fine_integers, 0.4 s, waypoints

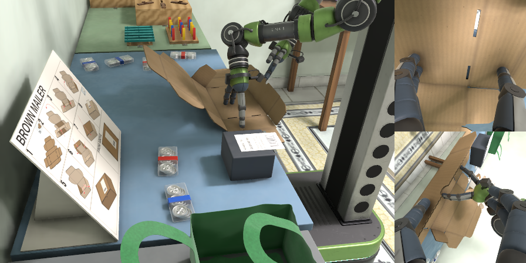R 307 -8 902, 61 70 -37, -3 49 87, 101, tips 0 -62 144, 12 56 146, -12 56 146. L 440 104 817, 1 0 -100, -7 100 0, 126, tips 0 75 146, 12 -75 146, -12 -74 146. Base. Camera 722 1138 1416, -13 -83 -54, -99 14 2
30722,-838,90197,4046,21762,12877,10074,0,-6214,14428,1152,5570,14641,-1151,5570,14642,43955,10442,81687,-1095,31248,6,12610,0,7527,14576,1152,-7505,14616,-1151,-7437,14644,0,0,0

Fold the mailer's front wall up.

36402,-394,90644,3997,21735,12847,8983,0,-5065,14601,1151,5569,14704,-1151,5569,14704,43846,10465,80802,-1002,31247,223,11804,0,7254,14718,1151,-7153,14812,-1152,-7291,14703,1,3,-2
